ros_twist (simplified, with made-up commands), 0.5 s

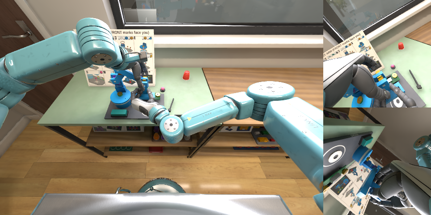R 503 77 946, 99 1 -11, -1 100 4, 14, tips 15 30 124, 23 59 125, 7 59 125. L 528 76 984, 1 -25 -97, -100 -1 0, 74, tips 15 -2 124, 24 -91 126, 6 -92 126. Base. Camera 174 0 1274, 59 0 -80, 1 -100 0

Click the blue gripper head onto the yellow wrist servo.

right_twist: {linear: {x: -0.003, y: 0.000, z: 0.000}, angular: {x: 0.00, y: 0.00, z: 0.00}}
right_gripper: {position: 0.001}
right_thumb: {thumb_x: 0.000, thumb_y: 0.000, thumb_z: 0.000}
right_index: {index_x: 0.000, index_y: 0.000, index_z: 0.000}
right_middle: {middle_x: 0.000, middle_y: 0.000, middle_z: 0.000}
left_twist: {linear: {x: 0.000, y: 0.007, z: 0.031}, angular: {x: 0.00, y: 0.00, z: 0.00}}
left_gripper: {position: 0.075}
left_thumb: {thumb_x: 0.000, thumb_y: 0.000, thumb_z: 0.000}
left_index: {index_x: 0.000, index_y: 0.000, index_z: 0.000}
left_middle: {middle_x: 0.000, middle_y: 0.000, middle_z: 0.000}
cmd_vel: {linear: {x: 0.000, y: 0.000}, angular: {z: 0.000}}
